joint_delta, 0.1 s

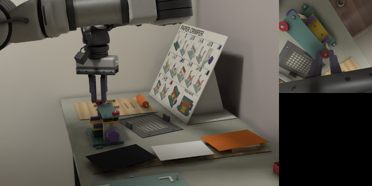R joints 6 95 -99 126 -91 79 -132, 453 323 823, -1 0 -100, -95 32 1, 18. Torso joints 603. Base. Camera 429 -958 1191, 10 96 -27, 99 -12 -3

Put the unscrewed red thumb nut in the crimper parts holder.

R500504500500503497208493 B500500500
